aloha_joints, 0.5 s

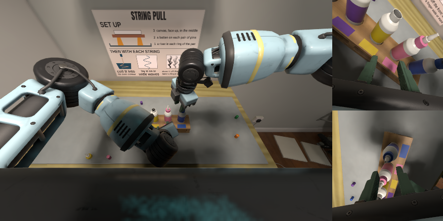R joints 122 23 -108 106 93 -70 147, 455 -58 1045, 18 6 -98, -89 -42 -18, 35. L joints 107 6 -120 125 -146 96 -21, 400 14 960, 77 1 -64, 32 -87 37, 42. Torso joints 491. Base. Head 0 50. Camera 125 0 1410, 64 0 -77, 0 -100 0
[1.860, 0.100, -2.090, 2.177, -2.549, 1.668, -0.362, 0.38, 2.124, 0.406, -1.887, 1.856, 1.625, -1.229, 2.558, 0.32, 0.491, 0.000, 0.000, 0.000, 0.001, 0.879]

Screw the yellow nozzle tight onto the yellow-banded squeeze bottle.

[1.756, 0.677, -1.938, 2.403, -2.452, 1.487, -0.013, 0.31, 2.178, 0.316, -1.989, 2.143, 1.075, -1.142, 2.515, 0.46, 0.491, 0.000, 0.000, 0.000, 0.000, 0.879]
